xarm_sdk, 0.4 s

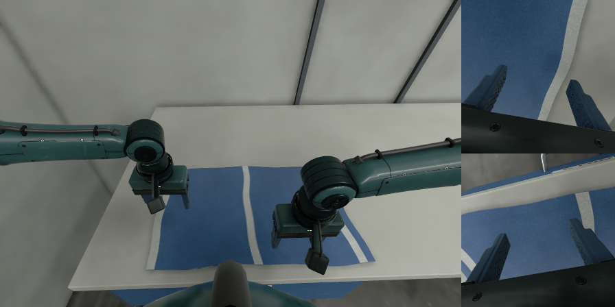R 311 -139 899, 4 0 -100, -3 100 0, 76. L 403 152 906, 6 2 -100, -2 100 1, 76. Base. Head 0 42. Camera 113 0 1334, 74 0 -67, 0 -100 0
right.set_servo_cartesian([310.5, -138.9, 899.3, -180.0, 2.2, -178.2])
right.set_gripper_position(585)
left.set_servo_cartesian([403.4, 151.6, 906.0, 179.2, 3.6, -179.1])
left.set_gripper_position(585)
base.move(0.0, 0.0, 0.0)
head.move(0.0, 41.9)

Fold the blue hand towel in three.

right.set_servo_cartesian([309.1, -91.3, 917.1, -179.9, -0.2, -178.3])
right.set_gripper_position(538)
left.set_servo_cartesian([451.2, 180.1, 928.5, 178.6, 1.2, -179.1])
left.set_gripper_position(539)
base.move(-0.1, 0.2, 0.0)
head.move(0.0, 41.8)
